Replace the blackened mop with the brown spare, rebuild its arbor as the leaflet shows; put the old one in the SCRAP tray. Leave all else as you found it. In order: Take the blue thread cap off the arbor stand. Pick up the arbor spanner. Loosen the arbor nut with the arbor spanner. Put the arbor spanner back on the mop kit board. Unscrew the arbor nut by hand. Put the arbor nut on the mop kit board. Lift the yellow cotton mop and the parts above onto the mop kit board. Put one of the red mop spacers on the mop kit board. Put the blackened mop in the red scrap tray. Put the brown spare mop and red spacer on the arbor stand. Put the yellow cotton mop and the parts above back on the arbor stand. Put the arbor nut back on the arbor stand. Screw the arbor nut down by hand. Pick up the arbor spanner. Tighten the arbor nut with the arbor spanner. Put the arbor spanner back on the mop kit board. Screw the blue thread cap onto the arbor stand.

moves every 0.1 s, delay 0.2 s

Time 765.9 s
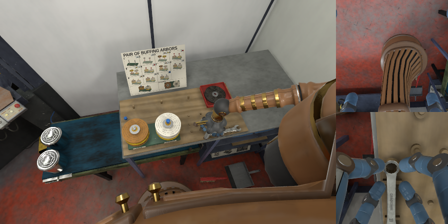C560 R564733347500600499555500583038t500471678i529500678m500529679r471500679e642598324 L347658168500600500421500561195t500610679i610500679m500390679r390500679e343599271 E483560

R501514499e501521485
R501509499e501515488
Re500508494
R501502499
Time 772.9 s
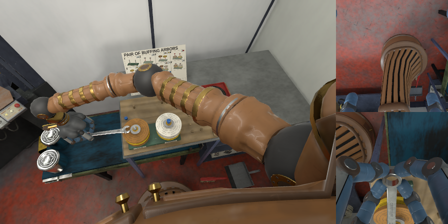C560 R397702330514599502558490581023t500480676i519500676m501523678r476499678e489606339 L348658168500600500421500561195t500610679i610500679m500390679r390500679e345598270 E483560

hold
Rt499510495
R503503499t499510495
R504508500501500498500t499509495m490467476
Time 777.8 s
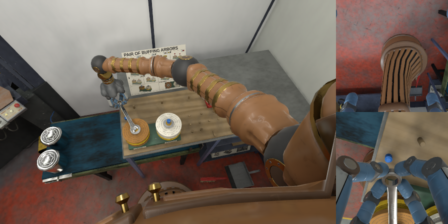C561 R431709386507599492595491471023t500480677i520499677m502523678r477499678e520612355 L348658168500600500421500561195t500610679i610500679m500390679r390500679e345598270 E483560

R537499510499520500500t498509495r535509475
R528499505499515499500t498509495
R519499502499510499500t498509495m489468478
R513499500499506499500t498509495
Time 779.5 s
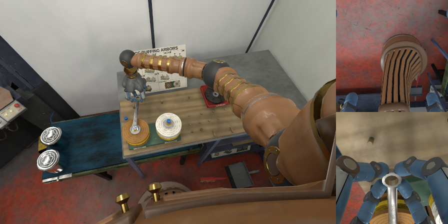C561 R458709393501600490566492425023t500480677i520499677m502523678r477499678e550620358 L348658167500600500421500561195t500610679i610500679m500390679r390500679e345598269 E483560

R538499489499521499500t499509495
R537499486499521499500t499509495
R536499484499520500500t499509495
R535500481498520500500t499509495
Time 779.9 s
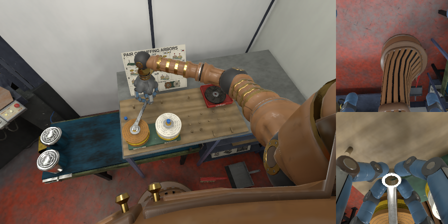C561 R473708390498600491540493409023t500479677i520499677m502523677r477499678e567625353 L347658167500600500421500561195t500610679i610500679m500390679r390500679e344598269 E483560

R530500481498518499500t499509495e526518478
R522499484499514499500t499509495e518514482
R516499487499509499500t499509496
R511500490498506499500t499509496m488469479
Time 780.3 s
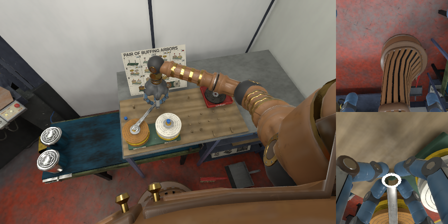C561 R486709383494600492511493401023t500479677i520499677m502522677r476499678e584635343 L347658167500600500421500561195t500610679i610500679m500390679r390500679e344598269 E483560

R507500493t499509496i488506494
R504500495499501500500t499509495
Rt499509495
Rt499509495
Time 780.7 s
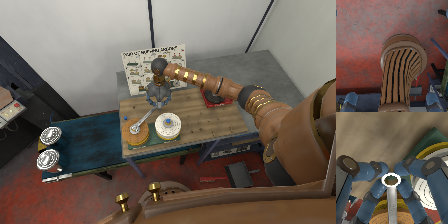C561 R489709381495600492505492400023t500479677i520499677m502522677r476499678e587636341 L347658167500600500421500561195t500610679i610500679m500390679r390500679e344599269 E483560

Rt499509495
R504499495499502500500t499509496
R508499492499505500500t499509496
R510499489499506500500t499509495
R511499488499507500500t499509495
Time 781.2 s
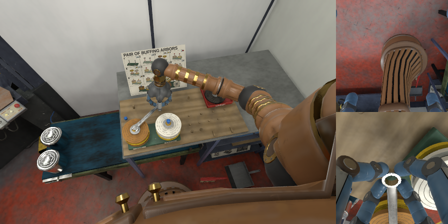C561 R489709381494600492504492400023t500479677i520499677m502522677r476499678e587636340 L347658167500600500421500561195t500610679i610500679m500390679r390500679e344598269 E483560

R509499490499505500500t499509495
R505499493499502500500t499509495
Rt499509495
Rt499509495
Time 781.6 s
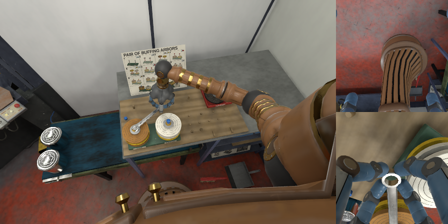C561 R492709378494600493495492400023t500479677i520499677m502522677r476499678e591638336 L347658167500600500421500561195t500610679i610500679m500390679r390500679e344598269 E483560

Rt499509495
R504499495499502500500t499509495
R507499491499504500500t499509495
R508500490499504500500t499509495m488470479
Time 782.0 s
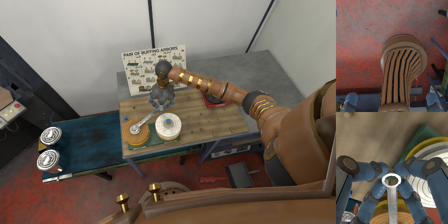C561 R493709377494600492494492400023t500479677i520499677m502522677r477499678e591639336 L347658167500600500421500561195t500610679i610500679m500390679r390500679e344598269 E483560

Rt498510495m489469478r536509474
R505500493499501500500t500519489i475502483m499474483r532502481
hold
hold
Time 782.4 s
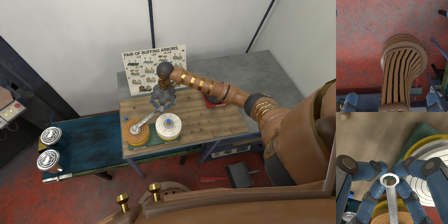C561 R494709376493600493490492401023t500478677i518498677m500520676r475497678e593640334 L347658167500600500421500561195t500610679i610500679m500390679r390500679e344598269 E483560

R502500497498497500500
R499500501498495501500
R497499504498494501500
R496499505498494501500
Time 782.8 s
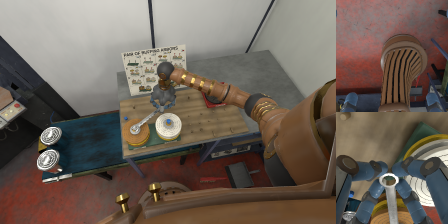C561 R494709376492599493491492401022t500478677i517497676m501520676r474496679e593640334 L347658167500600500421500561195t500610679i610500679m500390679r390500679e344598269 E483560

R498500505498496500500t500517490i476501484m500473483
R500500505
R502499503
hold
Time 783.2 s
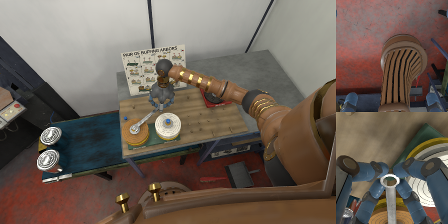C560 R491709379492599490498489401022t500479677i517499676m500521677r474497679e590638338 L347658168500600500421500561195t500610679i610500679m500390679r390500679e344599270 E483560

hold
Rm500472481r532503480
R502499500
hold
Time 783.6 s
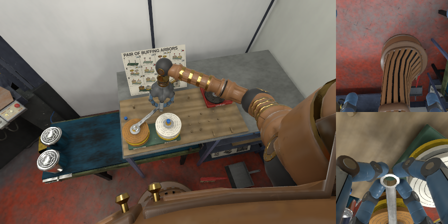C560 R492709380492599489498489401022t500479677i517499676m501521677r474497679e590637338 L347658168500600500421500561195t500610679i610500679m500390679r390500679e344599270 E483560

R502499500
R506499503501501501500
R510499506501502502500
R512497510501502502500
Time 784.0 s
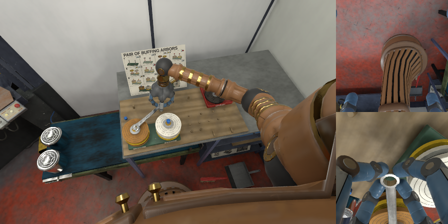C560 R492709380492599490498489401022t500479677i517499676m501521677r474497679e590637338 L347658168500600500421500561195t500610679i610500679m500390679r390500679e344599270 E483560

R511494512
R508484509500500501500
R504474504
R503465500500498501500
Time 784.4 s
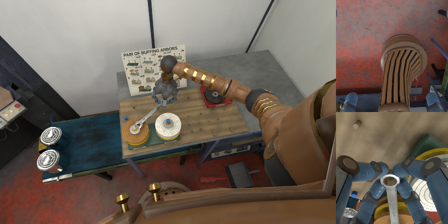C560 R496707385490599491496491401022t500479677i517498676m501521677r474498679e593637337 L347658168500600500421500561195t500610679i610500679m500390679r390500679e344599270 E483560

R505464497499495501500e504489508
R509474496499490500500
R513487494499485500500
R519495492499479501500
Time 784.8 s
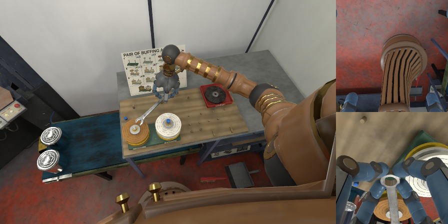C560 R498693385490599491502491400022t500480677i517498676m501521677r474498679e596632340 L347658168500600500421500561195t500610679i610500679m500390679r390500679e344599270 E483560

R523498490499473501500t500515491m499471480
R526500488499470500500
R527499487499469500500
R527499486499468500500e517487499
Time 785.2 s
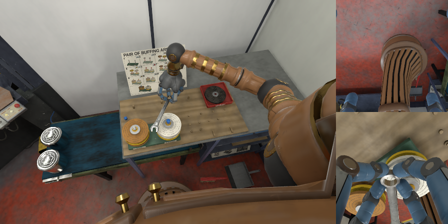C561 R506691381494599488536491407022t500480676i517498676m501521677r474498679e602627341 L347658168500600500421500561195t500610679i610500679m500390679r390500679e344598270 E483560

R528500486499468500500
R529502485499468500500
R530503484499468500500
R531503483498468500500
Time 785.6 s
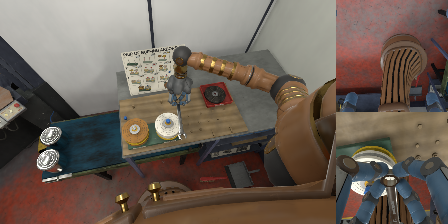C560 R518692375500599487576491435022t500480676i517498676m501521677r474498679e611621340 L347658168500600500421500561195t500610679i610500679m500390679r390500679e344599270 E483560

R532504482498468499500e520485494
R532505481499468499500
R531506480499468500500
R532506480499469500500
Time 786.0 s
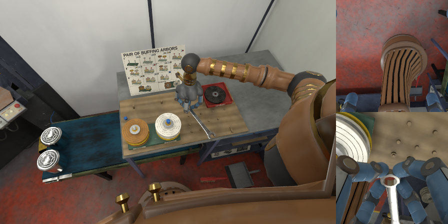C560 R531694368507599488597490480022t500480676i517498676m501521677r474498679e621613337 L347658168500600500421500561195t500610679i610500679m500390679r390500679e344599270 E483560

R532506480499469500500
R530509481499471499500e519482491
R528514482499473499500t500515492i477501485m498470480e516487490
R527526483499473499500e514491490
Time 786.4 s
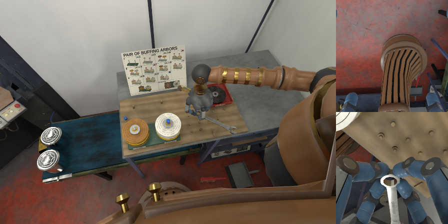C560 R545697360512599493596491528022t500480676i517498676m501521677r474498679e632604333 L347658168500600500421500561195t500610679i610500679m500390679r390500679e343599270 E483560

R527537483499474499500
R524545485500477500500
R520548487500481500500e501508494
R517548488500484499500e498514495
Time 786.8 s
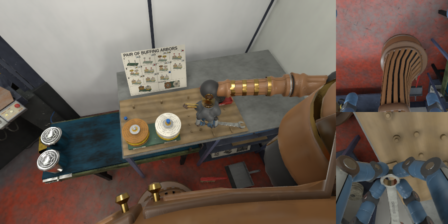C560 R558714352514599498574491567022t500479677i517498676m501521677r474498679e639600327 L347658168500600500421500561195t500610679i610500679m500390679r390500679e343599270 E483560

R515546490500486500500e496514497
R510538494500491500500e494513499
R504528497500496500500e494514499
R501518498500499501500e496510498
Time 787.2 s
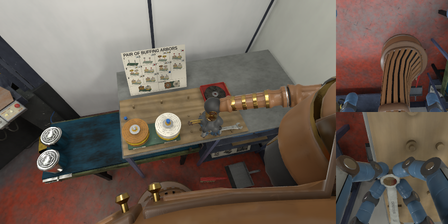C560 R564733348514599501559491580022t500479677i517498676m501521677r474498679e638605325 L347658168500600500421500561195t500610679i610500679m500390679r390500679e343599270 E483560

R501510499500500502500
R501504499t500514492i477502485m498470479r533502480
R501502499
hold
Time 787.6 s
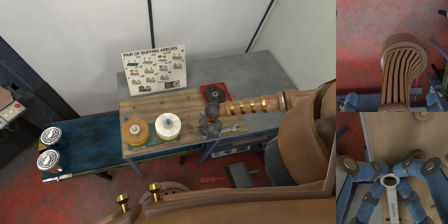C560 R564740348512599500558493581022t500479677i517498676m501521676r474498679e637609324 L347658168500600500421500561195t500610679i610500679m500390679r390500679e343599270 E483560

hold
Rt500508496i488501493m499484491r517501491
Rt500501500i499500500m500499500r501500500
R501499499t500499500i501500500m500501500r499500500
R501498499t500498500i501500500m500501500r499500500
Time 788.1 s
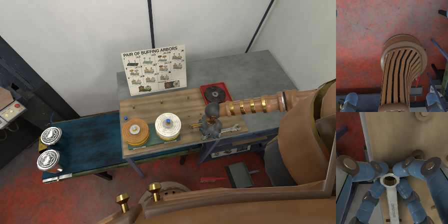C560 R564740348512599500558493581023t500479677i518498676m501521676r474498679e636609324 L347658168500600500421500561195t500610679i610500679m500390679r390500679e344599271 E483560

R501491499t500498499i501500499m500501499r499500499
R500482499500501501500t500497499i502500499m500502499r498500499
R495468500500505501500t500494501i509501501m499506500r496501499
R489458502500509502500i510502502m499507501r496502499e508486499
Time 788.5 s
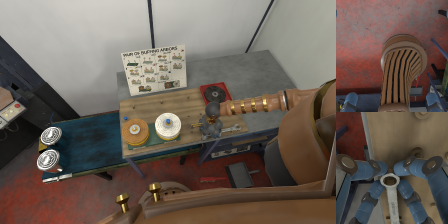C560 R564738348512599501558493581028t500476677i520498676m502524677r471498679e637608324 L347658168500600500421500561195t500610679i610500679m500390679r390500679e343599270 E483560

R479456504500516503500t500495502i509502503m499506502r498502500e505496496
R471458505501524504500e500506496
R466460506501528504500e496513497
R464463507501529504500e492518499
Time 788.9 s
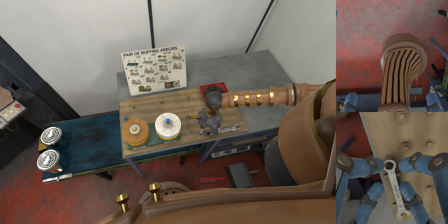C560 R557720349508600499573495568040t500470679i529500678m501530678r468499678e640603323 L347658168500600500421500561195t500610679i610500679m500390679r390500679e343599271 E483560

R460467508501529504500i501500500e485523503
R457471508501530503500e477528509
R454475508501530501500e468531515
R451480508501529501500e461532518
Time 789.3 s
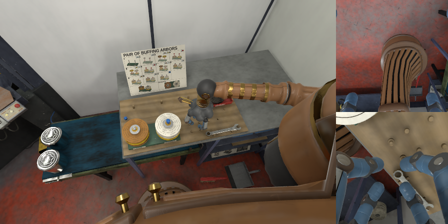C560 R540704353501600499595499530042t500469679i531500679m501531678r468500679e637610322 L347658168500600500421500561195t500610679i610500679m500390679r390500679e343599271 E483560

R449485509501529500500e455532520
R449488509501529500500e450531520
R449492509501529500500e448529518
R448496509501529500500e447524518
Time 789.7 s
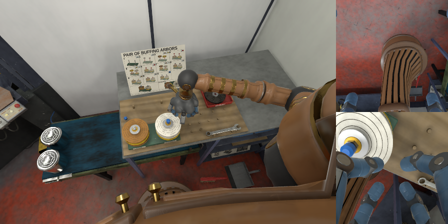C560 R518696357500600499599500485042t500469679i531500679m501531678r468500679e622623329 L347658168500600500421500561195t500610679i610500679m500390679r390500679e344599270 E483560

R448499509500529500500e449509524
R449501509501529500500e450505523
R449504510501528501500e448511514
R449506510501528501500e448513509
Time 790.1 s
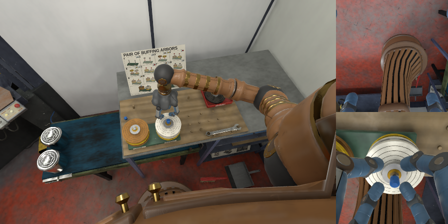C560 R495694362501600499582498443042t500469679i531500679m501531678r468500679e599633338 L347658168500600500421500561195t500610679i610500679m500390679r390500679e344599270 E483560

R449506510501529501500e450500515
R449507509502529501500e450496515
R449507510502529501500
R449507509501528501500
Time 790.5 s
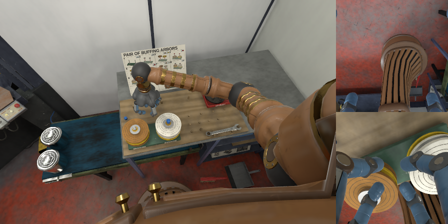C560 R473697367501600499550498413042t500469679i531500679m501531678r468500679e577635345 L347658168500600500421500561195t500610679i610500679m500390679r390500679e344599270 E483560

R449507510501528501500
R451508510502529501500
R456512509502528501500
R463518507502528501500
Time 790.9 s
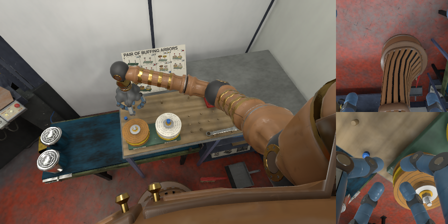C560 R447701372501600498502498400042t500469679i531500679m500531678r468500679e548635347 L347658168500600500421500561195t500610679i610500679m500390679r390500679e344598270 E483560

R472531505502530501500
R481543504502530502500
R491549502502524502500
R497547501502516501500
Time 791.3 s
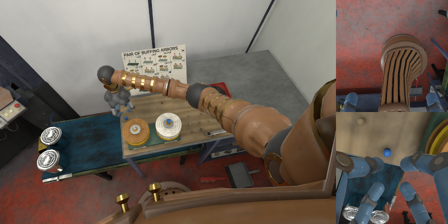C560 R434714374501600498458499409042t500469679i531500679m500531678r468500679e533637342 L348658168500600500421500561195t500610679i610500679m500390679r390500679e345598270 E483560

R500536500501508501500
R501521501
R501510500
R502504499501500501500
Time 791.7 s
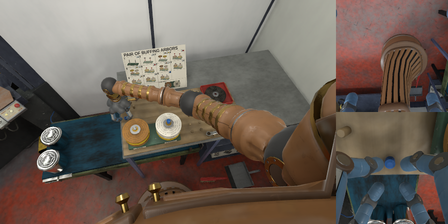C560 R432730375501600499445499417042t500469679i531500679m500531678r468500679e528640338 L348658168500600500421500561195t500610679i610500679m500390679r390500679e344598270 E483560

hold
hold
hold
R501509501t500503500i498500500m500498501r502500500
